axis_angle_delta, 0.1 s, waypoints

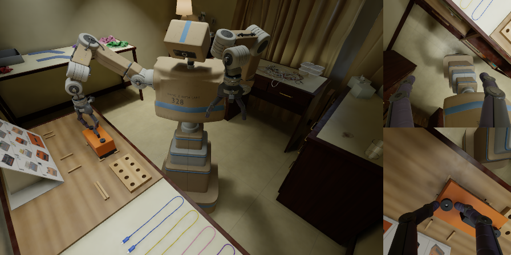R 278 -504 919, -1 0 -100, 17 99 0, 29, tips 0 -24 146, 0 22 146. L 371 173 1113, 0 0 -100, 0 -100 0, 126, tips 0 75 146, 0 -74 147. Base. Camera 995 81 1556, -77 -6 -64, -9 100 2

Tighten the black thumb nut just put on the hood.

right position: 0.1 0.0 0.0; rotation: 0.01 0.01 1.00 6.7; gripper: 3.3; thumb: 0.0 -0.1 0.0; index: 0.0 0.2 0.0
left position: 0.0 0.0 0.0; rotation: -0.64 -0.77 -0.02 0.1
base: 0.0 0.0 0.0
